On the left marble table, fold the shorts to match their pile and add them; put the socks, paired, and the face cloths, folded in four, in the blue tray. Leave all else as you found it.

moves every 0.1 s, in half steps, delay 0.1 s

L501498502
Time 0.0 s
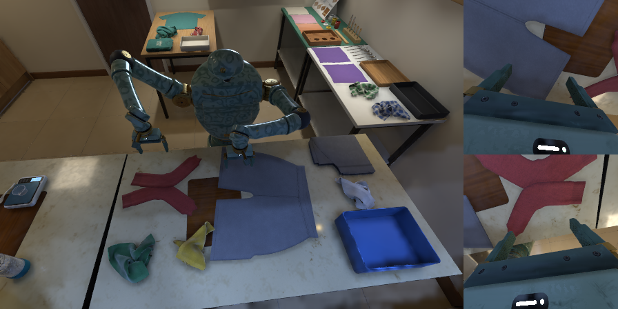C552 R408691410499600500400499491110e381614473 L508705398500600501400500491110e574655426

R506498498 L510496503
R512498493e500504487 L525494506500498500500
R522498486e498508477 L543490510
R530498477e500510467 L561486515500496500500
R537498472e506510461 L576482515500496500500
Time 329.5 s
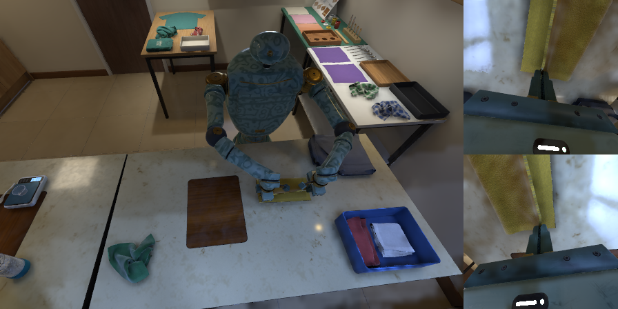C552 R537736374499598521509521403002e487666409 L595736380498598521491479597004e633680430

R500522490504500502500 L504522492504500499500
R498514494 L503514498504500499500
R496506498501500502500
L503500500
L503500500499500498500
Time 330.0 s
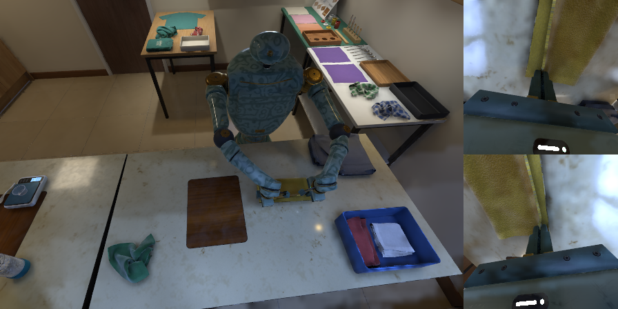C552 R537740371499597524509524403002e491669410 L596740378497597524491476597003e630681429

hold
hold
R498498501 L503498498
R498496501500500503510 L502496493502500499510
R498498497500500503507 L502498493502500499506
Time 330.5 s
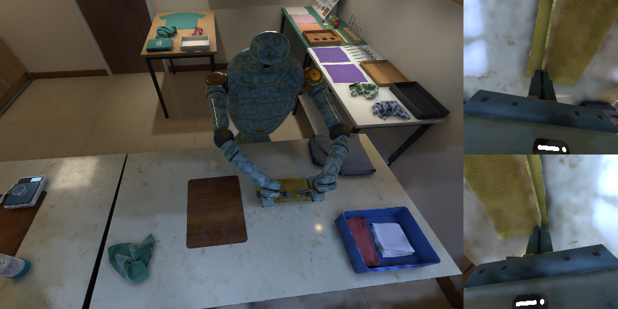C552 R537740372499597524509524403004e491668410 L596740378497597524491476597003e629681429

R500500493500500500506 L500500493500500500509
R502502493 L501502492
R501500492500498500509 L501500492499500498517
R501500492 L500500493
R501502492498500501500 L500500493
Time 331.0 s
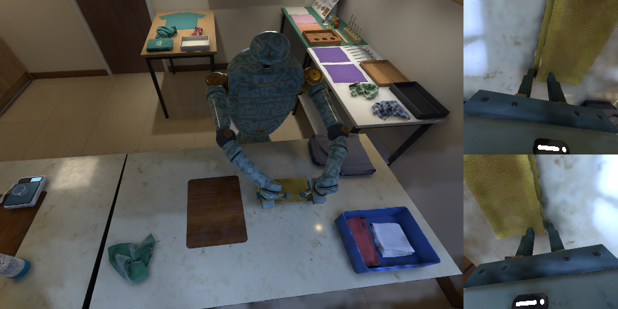C552 R537740369498597525509525404028e495669411 L596740375498597524491476597028e626681428

hold
R500498500
L500498500
R500498500
hold
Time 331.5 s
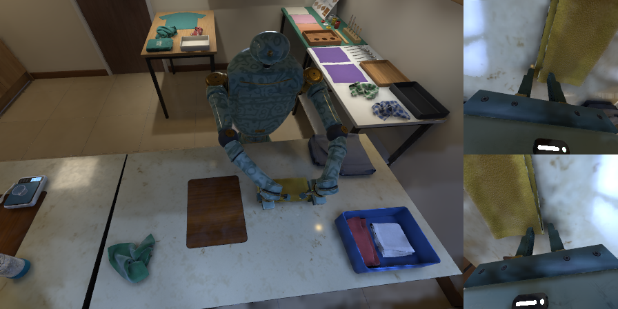C552 R537740368498597524509524403028e496669411 L596741374498597524491476597028e626681427

hold
R492482503497500500503 L498484501497496500500
R485464504494500499505 L497468502496490498503
R474446505492500499500 L494454502492486496500
R466438511492500499500e422450486 L490450503491480494503
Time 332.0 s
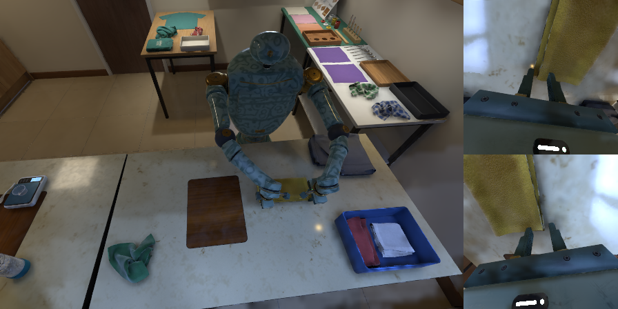C552 R535736369498598521509521403033e487665409 L596736374498598522486478597031e629678428

R456442515492500499500 L486462505491472494500
R450452520494500499504 L478476507489468496500
R445460523494500499500 L470486510491466494500
R442464526 L462488513491464494504
R440468527497500500500 L455490516491464494500
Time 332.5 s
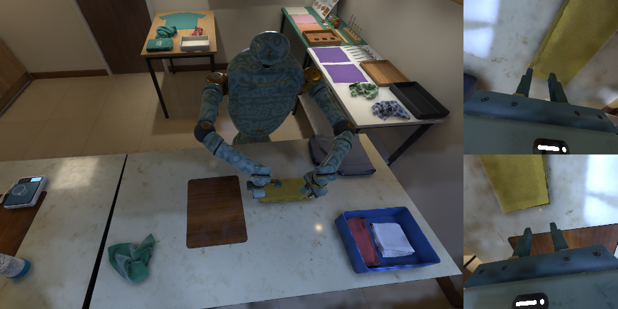C552 R523723374499599514509514401037e465655409 L590729376499599512459489591036e633675428

R440472530494500499503 L450492517491464494500
R441476531494500499500 L448492517491464494500
R443478530496500501500 L445494516491464494504
R447480529496500501500 L445496513491464494500
R452482529496500501503 L446498511492464496500
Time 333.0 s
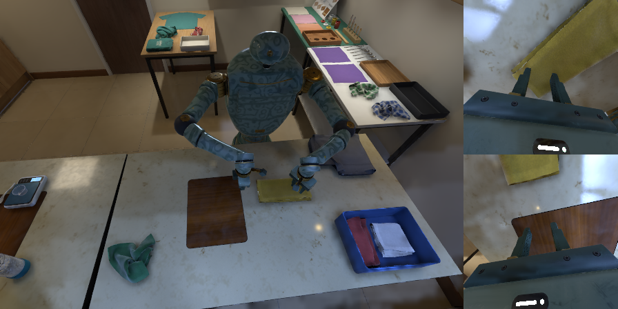C552 R508716381499600508509508401040e447650415 L576727380502600503431499573040e629673426

R455484526497500500500 L443498510495464496500
R456484525497500500500 L442500509496462498503
R459484526497500500500 L439504508498462497500e449498485
R462484526496500501500 L435506506498462497500
R464486525496500501500 L432508506498462497500
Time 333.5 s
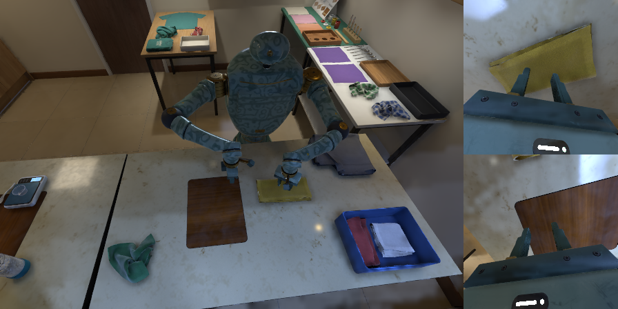C552 R496712388500600504509504401043e434647423 L561728382506600500411505545043e616671422

R465488524497500500500 L434510505498462497503
R473490520497500500500 L437512502498464497500
R478494517496500501500 L438516501496464498500
R482496513497500500500 L446526501496466498500
R487498510 L456534501496470498500
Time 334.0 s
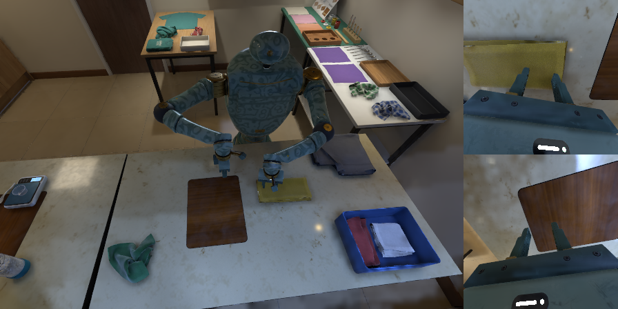C552 R489710394500600500509500400043e426647429 L544732383509600501401509512046e599671420

R495498506 L467532500496476498500
R498500504 L479526498497484500500
L490516500500492500500
hold
R500498503 L500498500
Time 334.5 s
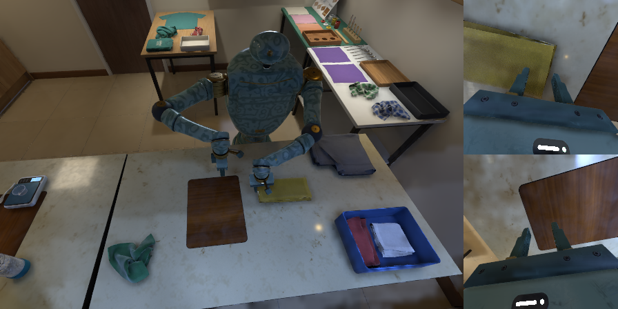C552 R487710395500600500509500400043e426647430 L537739383510599501401510496046e592673421

hold
L500500500
L500514500
L500528500
L500526503
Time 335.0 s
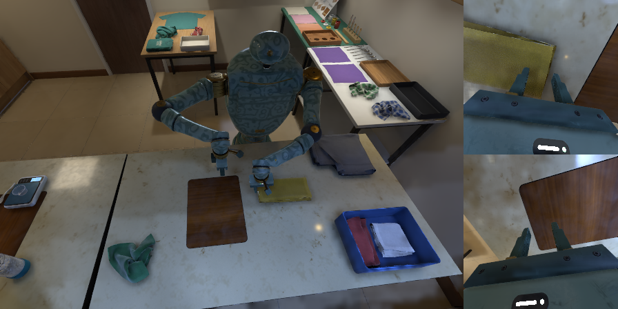C552 R487709395500600500509500400043e425647430 L537741383510599501401510496046e591675422

L501518502499500498494
L501508502
L503502500498500501493
L504500502
L506500501500500500492
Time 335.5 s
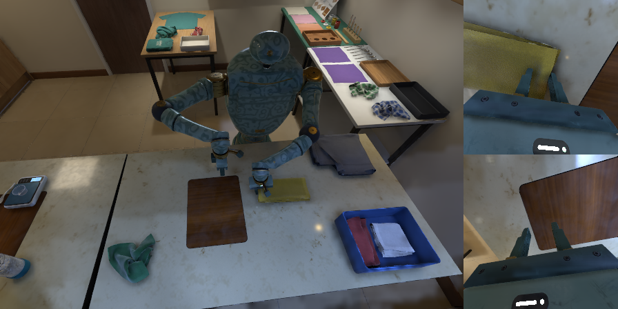C552 R487709395500600500509500400043e425647430 L537744383511599500401511495033e591676422

hold
L506502501500500500493
L506502501
L506502501500500500494
L507502500
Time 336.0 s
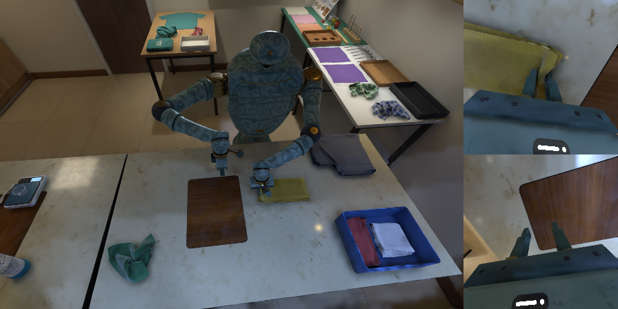C552 R487709395500600500509500400043e425647430 L538744383511599500401511496018e592676422

L507502500500500500493
L508502501500500500493
L507504502500500500495
L506504501500500500495
L506506501
